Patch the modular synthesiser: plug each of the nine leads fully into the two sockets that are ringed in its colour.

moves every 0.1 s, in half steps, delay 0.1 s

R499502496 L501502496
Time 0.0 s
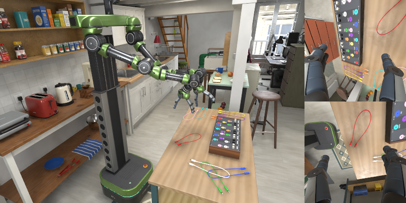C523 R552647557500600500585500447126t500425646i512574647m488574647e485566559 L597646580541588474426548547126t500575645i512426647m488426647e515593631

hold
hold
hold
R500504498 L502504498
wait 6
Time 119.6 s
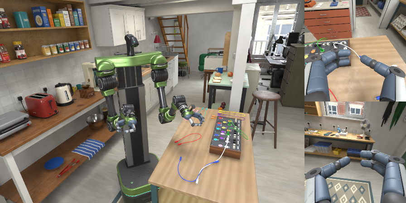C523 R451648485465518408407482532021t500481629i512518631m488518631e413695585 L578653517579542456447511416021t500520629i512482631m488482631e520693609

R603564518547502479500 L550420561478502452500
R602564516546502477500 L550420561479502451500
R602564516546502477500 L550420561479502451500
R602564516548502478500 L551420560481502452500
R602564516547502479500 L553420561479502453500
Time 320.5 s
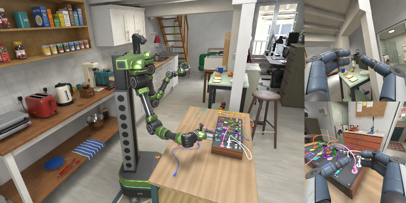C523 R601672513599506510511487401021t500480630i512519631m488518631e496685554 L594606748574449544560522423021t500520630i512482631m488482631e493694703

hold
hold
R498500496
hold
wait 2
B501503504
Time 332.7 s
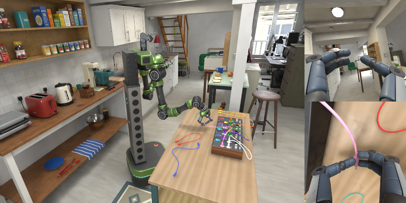C523 R606707594505599491400504493002t500493625i512512630m488512631e519694634 L550606838549449571587522456021t500520630i512482631m488482631e477694755

hold
R500474490
R500444482
R503408470
R503388464500500498500
R503376460496492496500
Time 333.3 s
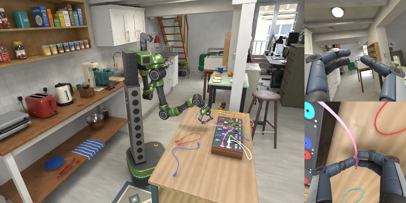C523 R606697591505599490400504493002t500493625i512512630m488512631e526692629 L550606838549449571587522456021t500520630i512482631m488482631e477694755

R505372460490484494500
R509370458484474490500
R515368454482468488500
R523370451480464485500
R533372445480464485500
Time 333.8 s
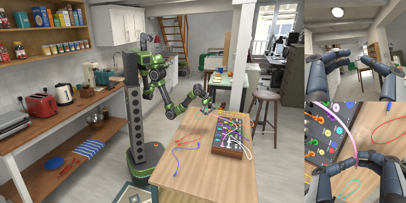C523 R608671583513598483403510479002t500493625i512512630m488512631e541685616 L550606838549449571587522456021t500520630i512482631m488482631e477694755

R546380441480464485500
R556384439480464485500
R566392436480462485500
R574400432478462485500
R584418426478462485500
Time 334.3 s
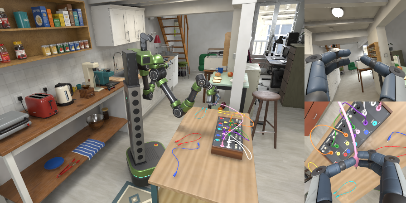C523 R619646571528593475413514453002t500493625i512512630m488512631e555671600 L550606838549449571587522456021t500520630i512482631m488482631e477694755

R594436420478462483500
R602462415480464483500
R606486411480464483500
R608516413480464483500
R606536413478462483500
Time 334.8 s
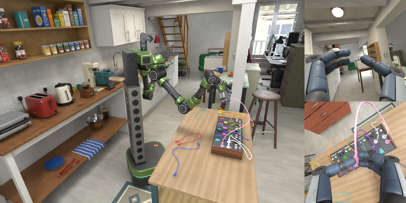C523 R640636555544585472430513430002t500493625i512512630m488512631e562658591 L550606838549449571587522456021t500520630i512482631m488482631e477694755

R604554415478462481500
R600564419478462481500
R584574428480464481500
R561582448478464483500
R512592482478464483500
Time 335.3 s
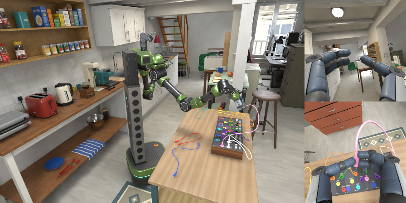C523 R660646539560576475452509413002t500493625i512512630m488512631e564652586 L550606838549449571587522456021t500520630i512482631m488482631e477694755

R463598519478462483500
R421594542480462483500
R399580549480462483500
R395558543481466479500
R399542535481472473500
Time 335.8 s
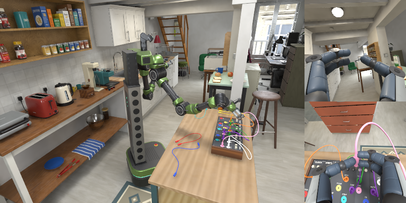C523 R651663544574564481477499403002t500493625i512512630m488512631e550669593 L550606838549449571587522456021t500520630i512482631m488482631e477694755

R411534526483480466500
R425536520485488460500
R442546515489494454500
R454558511491498452500
R466570507491498450500
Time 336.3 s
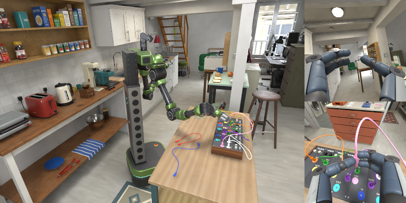C523 R636671550590541484487492401002t500493625i512512630m488512631e534683604 L550606838549449571587522456021t500520630i512482631m488482631e477694755

R478576503491500452500
R488578500493500456500
R494578498495500462500
R496574498497500474500
R498566498
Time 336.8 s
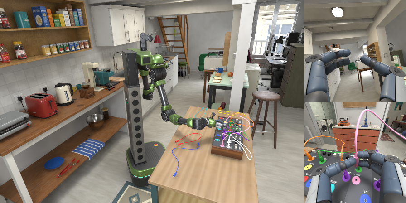C523 R632685551598511484485491402002t500493625i512512630m488512631e526688612 L550606838549449571587522456021t500520630i512482631m488482631e477694755

R498546498
hold
hold
hold
hold
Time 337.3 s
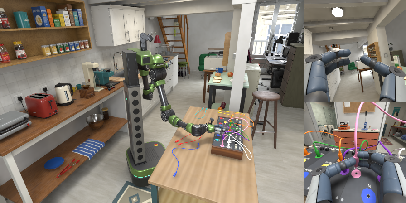C523 R632692551598507483484491402002t500493625i512512630m488512631e525689613 L550606838549449571587522456021t500520630i512482631m488482631e477694755

hold
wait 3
R492504498
R488508500498502500500
R488508500
hold
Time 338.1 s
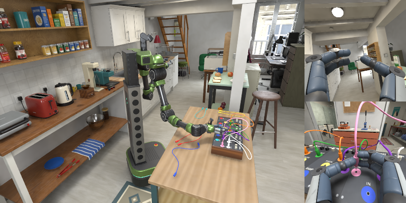C523 R631692551598507483483490402002t500493625i512512630m488512631e525689613 L550606838549449571587522456021t500520630i512482631m488482631e477694755

hold
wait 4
R498504498
R496506496502498500500
R498510496
R500510496
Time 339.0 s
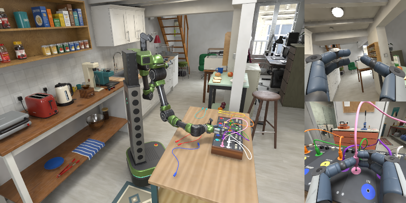C523 R631693551598507483484491402002t500493625i512512630m488512631e524689613 L550606838549449571587522456021t500520630i512482631m488482631e477694755

R504512496502500500500
R506512496
R504512496
R502514498
R498512498
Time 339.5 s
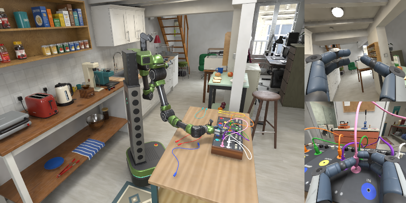C523 R631695551598507483484491402002t500493625i512512630m488512631e525689613 L550606838549449571587522456021t500520630i512482631m488482631e477694755

R498510498
hold
hold
hold
hold
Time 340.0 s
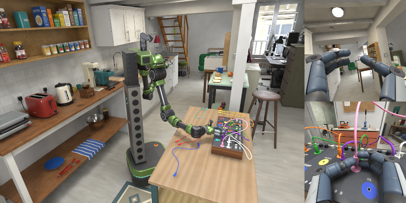C523 R631695551598507483484491402002t500493625i512512630m488512631e525689613 L550606838549449571587522456021t500520630i512482631m488482631e477694755

R500510496
R500512496
R502516496
R500516496
R500514496
